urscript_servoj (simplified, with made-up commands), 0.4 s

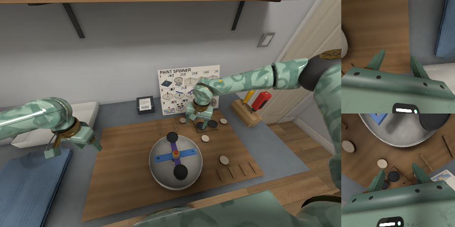R joints 104 41 -121 104 -108 75 -112, 451 -212 139, -2 2 -100, 49 87 1, 74. L joints 89 59 -97 117 111 -97 68, 407 264 168, 0 -1 -100, 35 94 0, 70. Torso joints 387. Base. Head -12 47. Camera 128 -16 603, 67 -14 -73, -20 -98 0
right: servoj([1.8182, 0.7145, -2.1162, 1.8105, -1.8916, 1.3094, -1.9488])
right: rq_move(84)
left: servoj([1.5541, 1.0261, -1.6866, 2.0437, 1.9419, -1.6893, 1.1898])
left: rq_move(93)
set_torso([0.387])
set_base([0.000, 0.000, 0.0000])
set_head([-0.2039, 0.8219])

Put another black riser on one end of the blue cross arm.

right: servoj([1.7900, 0.8304, -2.1781, 1.6450, -1.8379, 1.2514, -2.0995])
left: servoj([1.5534, 1.0247, -1.6871, 2.0424, 1.9412, -1.6893, 1.1901])
set_base([0.000, 0.000, -0.0001])
